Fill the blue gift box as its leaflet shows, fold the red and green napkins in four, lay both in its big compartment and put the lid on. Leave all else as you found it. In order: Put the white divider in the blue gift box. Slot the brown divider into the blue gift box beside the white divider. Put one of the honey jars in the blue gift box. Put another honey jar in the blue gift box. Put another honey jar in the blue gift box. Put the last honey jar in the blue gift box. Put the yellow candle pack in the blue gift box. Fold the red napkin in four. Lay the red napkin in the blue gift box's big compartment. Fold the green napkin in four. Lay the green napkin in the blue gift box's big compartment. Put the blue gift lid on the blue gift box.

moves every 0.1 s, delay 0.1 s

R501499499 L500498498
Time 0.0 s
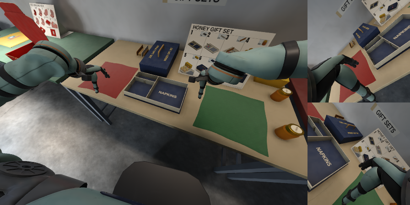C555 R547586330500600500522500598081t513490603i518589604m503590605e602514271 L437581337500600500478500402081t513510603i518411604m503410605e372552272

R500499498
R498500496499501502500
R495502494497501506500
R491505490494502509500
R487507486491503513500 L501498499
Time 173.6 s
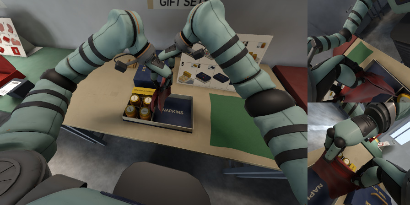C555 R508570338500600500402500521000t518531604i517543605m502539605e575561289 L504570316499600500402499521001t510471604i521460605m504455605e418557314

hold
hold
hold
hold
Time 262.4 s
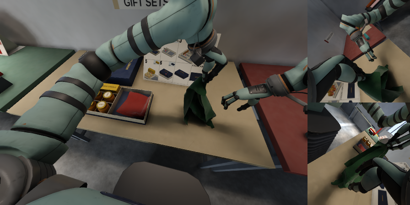C555 R572586304500600500404500528046t513511605i518568606m502570606e623575242 L541561317500600500401500486000t514467606i518458605m503459607e452547319

hold
Rt500499500
hold
hold
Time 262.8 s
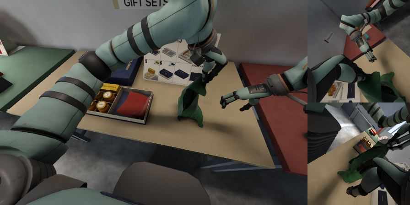C555 R572586304500600500404500528051t513508605i517571605m503571605e623575242 L541561317500600500401500486000t514467606i518458605m503459607e452547319

hold
R499498498500502500500
R501495498500505500500
R504493498500509500500 L499498499500499500500
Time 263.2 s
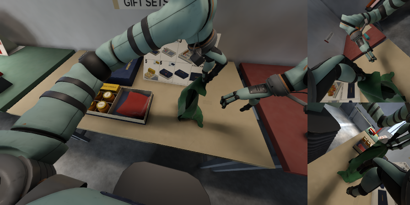C555 R572585304500600500405500530051t513508605i517571605m503571605e623574242 L541561317500600500401500486000t514467606i518458605m503459607e452547319

R506491497500514501500 L499496499500496500500
R507490497499516502500e504498490 L498494500500493500500
R506492498497516505500 L497491501501490500500
R505495500495515507500 L497490502501488500500
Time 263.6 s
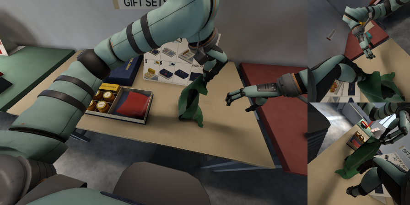C555 R575582303497600499413498549051t513508605i517571605m503571605e625573238 L541559317499600500402499478000t514467606i518458605m503459607e452545319

R505496501495514508500 L497489502500487499500
R504498501495514509500 L497488502500486499500
R503498500494514510500 L497488502500486500500
R503498500494513510500 L497488501500486500500
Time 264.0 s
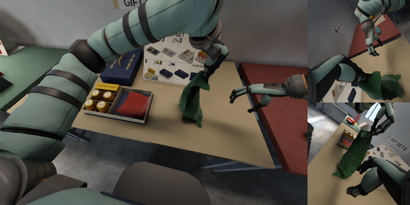C555 R577581303481598492428492569051t513508605i517571605m503571605e627573232 L540554319500600500410500456000t515467606i518458605m503459607e451537319

R503499500494513511500 L498488501500486500500
R502499500495513511500 L498488502500486500500
R502500501495512511500e498509493 L497489502500486500500
R502500501494512511500 L497488501500487499500
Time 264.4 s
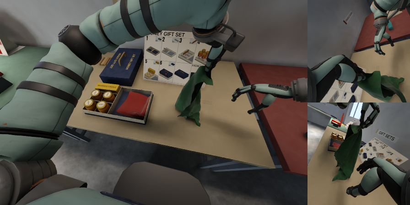C555 R578581304465593489443488581051t513508605i517571605m503571605e627575228 L540550320500600500420500440000t515466606i518458605m503459607e451531318

R502500500494512511500 L497488502501487500500
R502500500494512511500 L497488502501486500500
R502501500494512511500 L497488501500486500500
R501501500494512511500 L497488501500486500500
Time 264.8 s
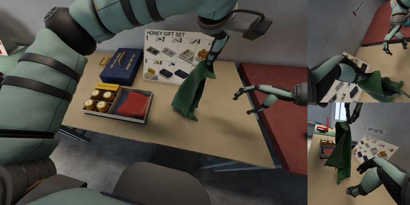C555 R579582305445583489464488592051t513508605i517571605m503571605e627578223 L539545321500600500436500423000t516466606i518458605m503459607e453521315

R501501500494512511500e496510492 L497488501500486500500
R501501500494512511500 L497489501500486500500e506487494
R501501500494512511500 L497489502500486500500
R501501500494512511500 L497489502501487500500
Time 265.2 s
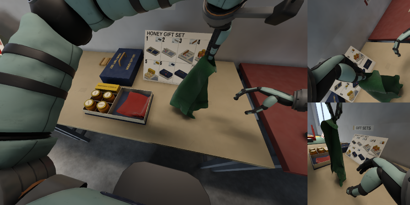C554 R580583305430571493483493598051t513508605i517571605m503571605e625582218 L538541322500600500454500411000t517466605i518458605m503461607e455514312

R501501500495512512500 L497489501501488500500
R501501500495511511500 L497490501500489499500
R500501500496508508500 L498492501500491499500
R499500500498505505500 L498494500500494500500
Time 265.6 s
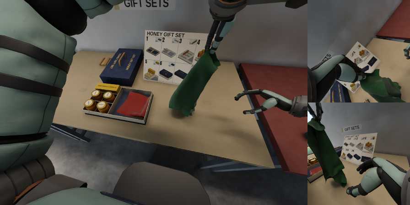C554 R580584306420560500498498600051t513508605i517571605m503571605e624584215 L538538323501600500468500405000t518466605i518458606m503462606e456509310

R499499499499503503500
R499498499 L498498499500499500500
hold
hold
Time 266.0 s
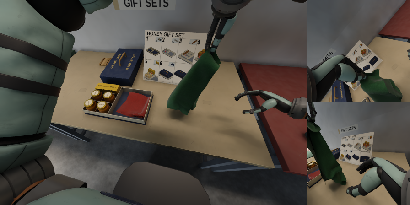C554 R580584306418557502502500600051t513508605i517571605m503571605e624585213 L538537323500600500472500404000t518466605i518458606m503463605e457507308

hold
hold
hold
hold
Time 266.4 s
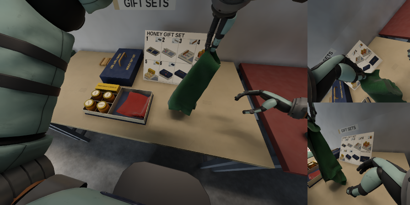C554 R580584306418557502502500600051t513508605i517571605m503571605e624585213 L538537323500600500472500404000t518466605i518458606m503463605e457507308

hold
hold
hold
hold
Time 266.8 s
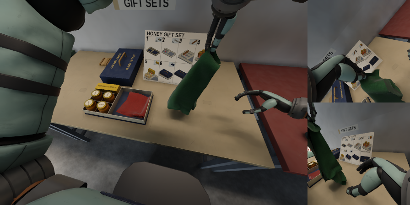C554 R580584306418557502502500600051t513508605i517571605m503571605e624585213 L538537323500600500472500404000t518466605i518458606m503463605e457507308

hold
hold
hold
hold
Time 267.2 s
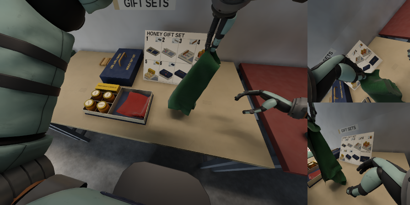C554 R580584306418557502502500600051t513508605i517571605m503571605e624585213 L538537323500600500472500404000t518466605i518458606m503463605e457507308

hold
hold
hold
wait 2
R498498499t500503500i500496500m500497500 L499498499500504500500
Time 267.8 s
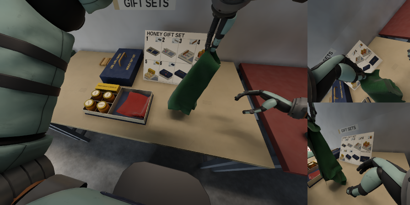C554 R580584306418557502502500600051t513508605i517571605m503571605e624585213 L538537323500600500472500404000t518466605i518458606m503463605e457507308

R497499500500501500500t500509500i500495500m500491500 L499498499500509500500
R496499500500502500500t500510500i500495500m500495500 L498498500500513500500
R495499500500502501500t500504500i500495500m500495500 L498497500500516500500
R495499500500502501500t500504500i500495500m500496500 L498498499500517500500
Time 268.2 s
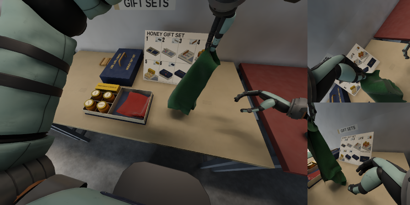C554 R579584306418557503504500600037t513515605i517566605m503565605e624585213 L538537323500600500458500409000t517466605i518458606m503463605e455510310

R494499501501503501500t500499500i500498500m500499500 L499498499500517499500
R493499501501503501500t500506499i500497500m500498500 L499497499500518499500m501506496e496520510
R493500501500503501500t500502500m500498500 L499497499500518500500
R493500501500504502500t500506499i500496499m500497499 L498498500500517500500
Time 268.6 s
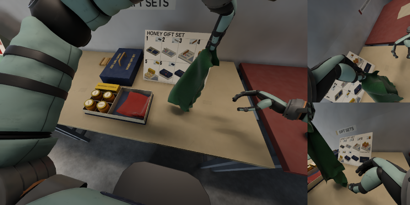C555 R577584307417555507508500600031t513518604i517562605m503562605e623586212 L538536323501600500435500424000t517465605i518457606m503464605e453516314

R492499501501504502500t500499500i500499500m500499500 L499498499500517500500
R492500501500504501500 L499498499500518500500
R492501501500504501500 L499498499500518500500
R492501501500504502500 L498498499500518500500
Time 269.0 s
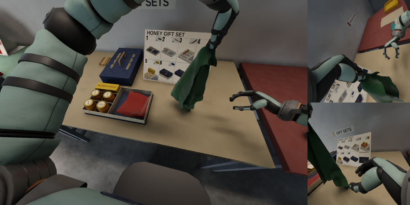C555 R574584308416553512514500599029t513519604i517560605m503561605e622588212 L538536323500600500417500444000t516465605i519457606m503464604e452523316

R492500501500504502500 L498497499500518500500
R492500502501505502500 L499497499500517500500
R492500501501504502500 L499497499500517500500
R492499501501503501500 L499498499500518500500
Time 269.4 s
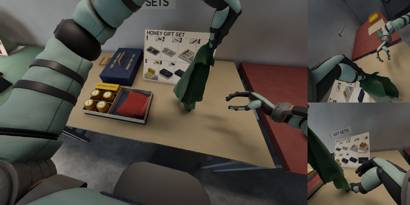C555 R571585309415550518521500598030t513518604i517560605m503561605e621590211 L538535323500600500405500468000t516465605i519457606m503464604e452528317

R493499501500503501500 L499498499500518500500e508513501
R494499501500503501500 L498498499500518500500t500476489
R495499500500503501500 L498498499500517500500
R495499500500502501500 L499497499500517500500
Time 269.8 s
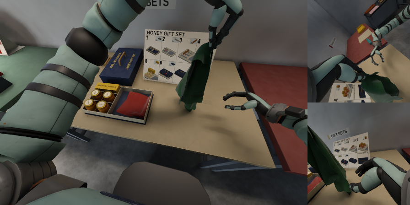C555 R569585310415549522525500597030t513518604i517560605m503561605e620591211 L538535323500600500400500495000t515465605i519457606m503464604e455532317

R496499500500502501500 L499497499500516500500
R497499500 L498498499500513500500
R497499499 L498498499500509500500
L499498499500505500500
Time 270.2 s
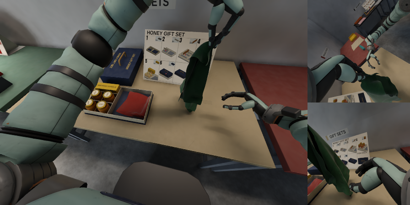C555 R567586310415548524528500596030t513518604i517560605m503561605e619592211 L538534323500600500402500517000t515464605i519457606m503464604e458533317

hold
hold
hold
hold
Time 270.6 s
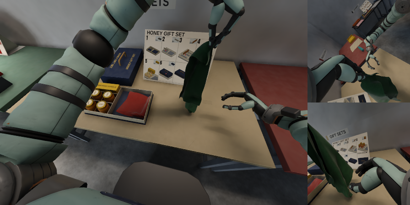C555 R567586310415548524527500596030t513518604i517560605m503561605e619593211 L538534323500600500402500520000t515464605i519457606m503464604e459533317

hold
hold
hold
hold
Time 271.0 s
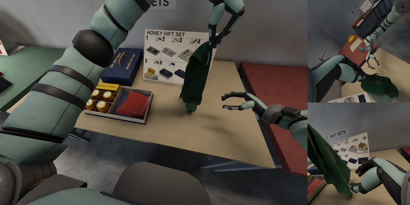C555 R567586310415548524527500596030t513518604i517560605m503561605e619593211 L538534323500600500402500520000t515464605i519457606m503464604e459533317

hold
hold
hold
hold
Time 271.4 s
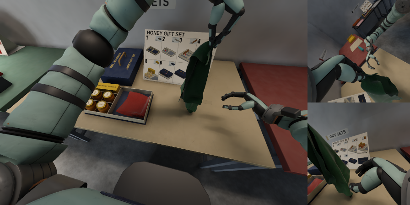C555 R567586310415548524527500596030t513518604i517560605m503561605e619593211 L538534323500600500402500520000t515464605i519457606m503464604e459533317

hold
hold
hold
hold
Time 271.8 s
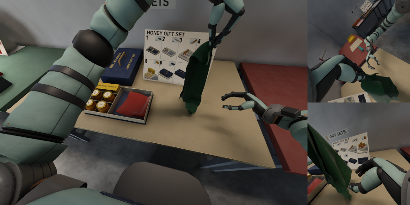C555 R567586310415548524527500596030t513518604i517560605m503561605e619593211 L538534323500600500402500520000t515464605i519457606m503464604e459533317

hold
hold
hold
hold
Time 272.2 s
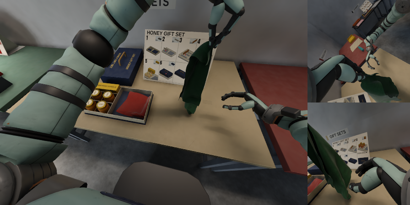C555 R567586310415548524527500596030t513518604i517560605m503561605e619593211 L538534323500600500402500520000t515464605i519457606m503464604e459533317

hold
hold
hold
hold
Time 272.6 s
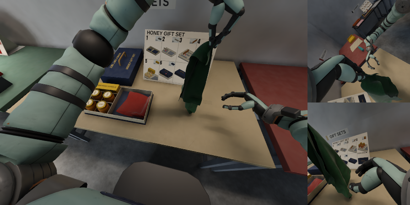C555 R567586310415548524527500596030t513518604i517560605m503561605e619593211 L538534323500600500402500520000t515464605i519457606m503464604e459533317

hold
hold
hold
hold
hold
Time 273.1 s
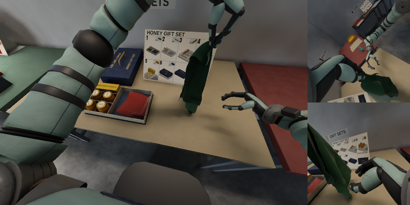C555 R567586310415548524527500596030t513518604i517560605m503561605e619593211 L538534323500600500402500520000t515464605i519457606m503464604e459533317

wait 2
R489497500501501500500e494507506
R479496502e492510512
R474495502e493509516
R472495502
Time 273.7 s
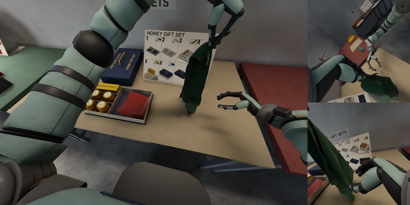C555 R562585311416547525528499596030t513518604i517560605m503561605e617595214 L538534323500600500402500520000t515464605i519457606m503464604e459533317

R473497502
R476499503500500501500
R479501503
R483504503
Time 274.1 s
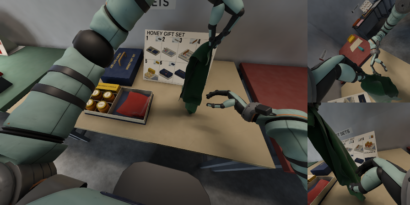C555 R551585313415547525528500596030t513518604i517560605m503561605e614599221 L538534323500600500402500520000t515464605i519457606m503464604e459533317

R485505503
R486506503
R487505502
R488504502
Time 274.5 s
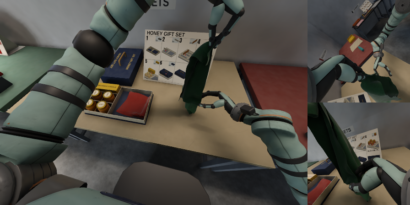C555 R545588314415546525528500596030t513518604i517560605m503561605e610603224 L538534323500600500402500520000t515464605i519457606m503464604e459533317

R492502501
hold
hold
hold
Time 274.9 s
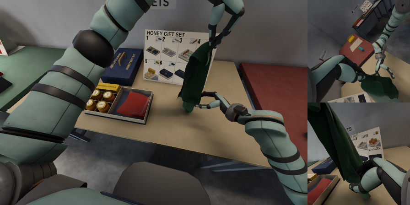C555 R542589315415547525528500596030t513518604i517560605m503561605e607605226 L538534323500600500402500520000t515464605i519457606m503464604e459533317

hold
hold
hold
hold
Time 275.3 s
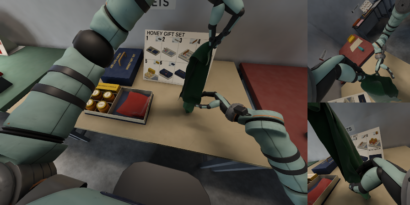C555 R542589315415547525528500596030t513518604i517560605m503561605e607605226 L538534323500600500402500520000t515464605i519457606m503464604e459533317

hold
hold
hold
hold
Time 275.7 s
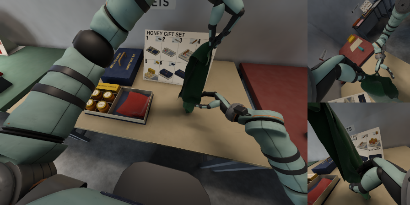C555 R542589315415547525528500596030t513518604i517560605m503561605e607605226 L538534323500600500402500520000t515464605i519457606m503464604e459533317

hold
hold
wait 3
R497498500t500503500i500497500m500496500
R496499500t500504500i500495500m500495500
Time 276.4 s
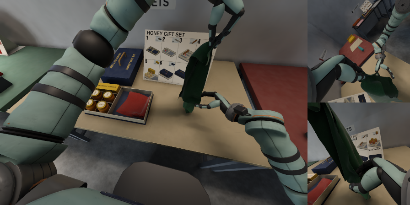C555 R542589315415547525528500596030t513518604i517560605m503561605e607605226 L538534323500600500402500520000t515464605i519457606m503464604e459533317

R496499500t500504500m500495500
R496498500t500504500i500495500m500495500
R497498500t500504500i500495500m500495500
Rt500504500i500495500m500495500
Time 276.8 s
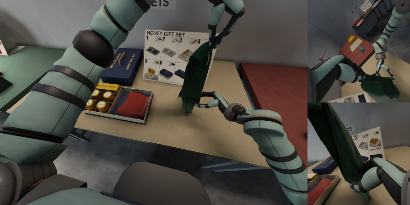C555 R541589315415547525528500596020t513522604i517555605m504555605e607605227 L538534323500600500402500520000t515464605i519457606m503464604e459533317

Rt500504500i500495500m500494500
Rt500504500i501495500m500494500
Rt500504500i501495500m500494500
Rt500504500i500495500m500494500
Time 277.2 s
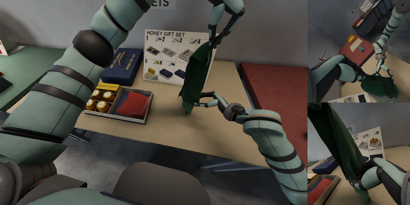C555 R541589315415547525528500596009t513527604i517549605m504548606e606605227 L538534323500600500402500520000t515464605i519457606m503464604e459533317

Rt500504500i500494500m500494500
Rt499504500i500494499m500494499
Rt499504500i500494498m500494499
Rt500505500i500494498
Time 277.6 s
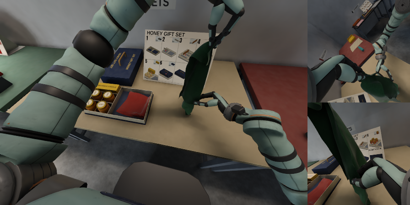C555 R541589315415547525528500596000t513531605i518544606m503542606e606605227 L538534323500600500402500520000t515464605i519457606m503464604e459533317

Rt500504499i500497499m500498499
Rt501511496i499494498m500496497
Rt502520492i498489495m501493496
Rt503525489i497485493m501491495
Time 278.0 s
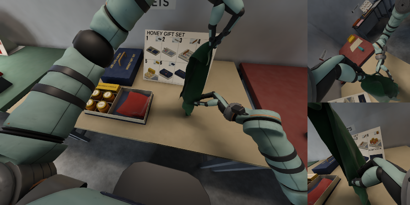C555 R541589315415547525528500596000t512531605i519542605m503540605e606605227 L538534323500600500402500520000t515464605i519457606m503464604e459533317

hold
hold
hold
hold
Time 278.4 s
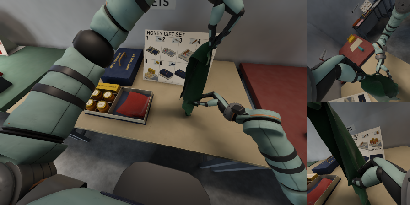C555 R541589315415547525528500596000t512532605i519541605m506540606e606605227 L538534323500600500402500520000t515464605i519457606m503464604e459533317

hold
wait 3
R500498499500500499500
R505496495499500497500 L497498497
R510494492499500494500 L497498495
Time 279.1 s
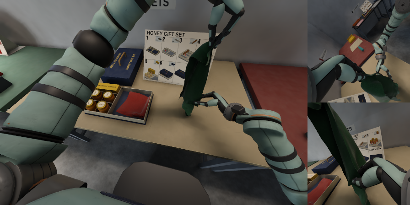C555 R541589315415547525528500596000t512532605i519541605m506540606e607605227 L538534323500600500402500520000t515464605i519457606m503464604e459533317

R513493489498500493500 L497499494
R515492488498500492500e516483496 L496499493
R517490487497500491500e518479495 L496498492
R518489486497500490500 L496499492
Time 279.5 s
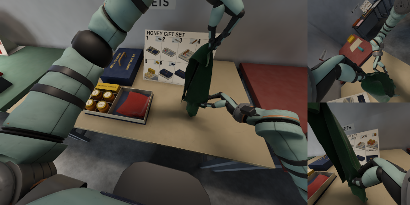C555 R548587311422557524529499596000t512532605i519541605m506540606e615596224 L537534321500600500402500520000t515464605i519457606m503464604e457533317

R520488486497500489500 L495499492
R520486486496500489500 L495499491
R520484486496500488500 L495499491
R520482485497500487500 L495500491
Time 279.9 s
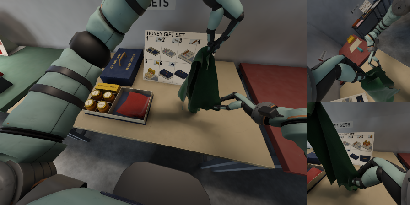C555 R557583305431569521529500596000t512532605i519541605m506540605e623586222 L536535318500600500402500520000t515464605i519457606m503464604e456534318

R519480485496500487500 L495501490
R518479485496500487500e513461494 L495501490
R518478486496499487500 L494501490
R517478487496499487500 L494502490
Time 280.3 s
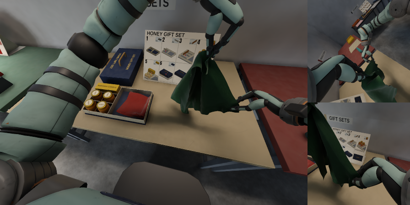C555 R567574298448584516529499596000t512532605i519540605m506540605e631563217 L534536314500600500402500520000t515464605i519457606m503464604e453535318

R515477488496500487500 L495502490
R513476488496500487500 L495503490
R512476488496500487500 L495504490
R510476489496500488500 L495504490
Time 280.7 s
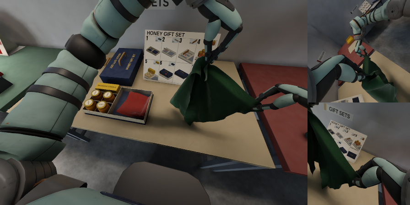C555 R574566294463592511528500596000t512532605i519540605m506539605e633549214 L533537310500600500402500520000t515464605i519457606m503464604e451536318

R508476490497500488500 L495504491e499508501
R507477491497500489500 L495504492
R505478492497500489500 L496504492
R503479493497500490500 L496504492
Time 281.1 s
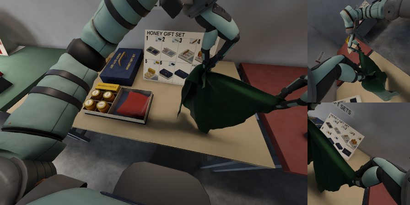C555 R579555289482598506529500596000t512532605i519540605m506539605e630528210 L531540306500600500402500520000t515464605i519457606m503464605e450539319

R502480494497500491500 L495504493
R501481494497500491500 L495504493
R500483495498500492500e480466490 L496503494
R499486496498500494500e486478496 L497502495
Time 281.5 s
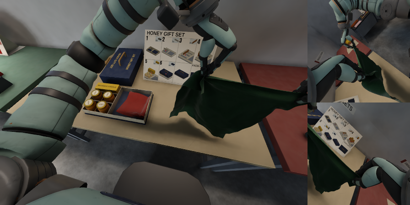C555 R581548287495600502529500596000t512532605i519540605m506539605e623513205 L530542303500600500402500520000t515464605i519457606m503464605e449540319

R499492497e492488498 L498501497
R500497499500500499500e497496500
hold
hold
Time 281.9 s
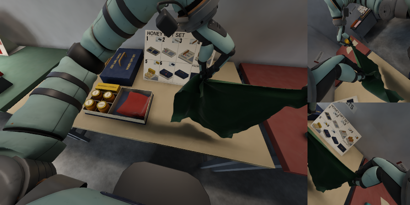C555 R581545286500600500529500596000t512532605i519540605m506539605e619507204 L530544302500600500402500520000t515464605i519457606m503464604e449541319

hold
hold
hold
hold
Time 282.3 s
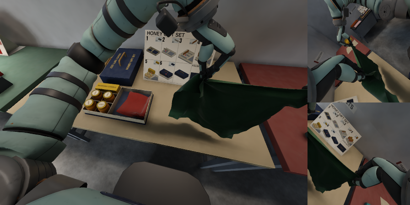C555 R581545286501600500529500596000t512532605i519540605m506539605e618507204 L530543302500600500402500520000t515464605i519457606m503464604e449541319

hold
hold
hold
hold
